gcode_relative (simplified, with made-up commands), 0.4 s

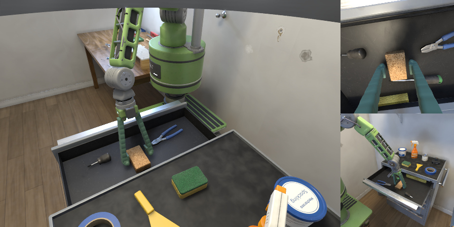R 530 485 885, 0 26 -96, -100 0 0, 80. Camera 696 995 1511, -41 -67 -62, -86 52 2

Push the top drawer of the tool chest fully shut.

G91 G1 X-0.2 Y-19.2 Z73.3 A1.7 B0.0 C-0.1 S80.0
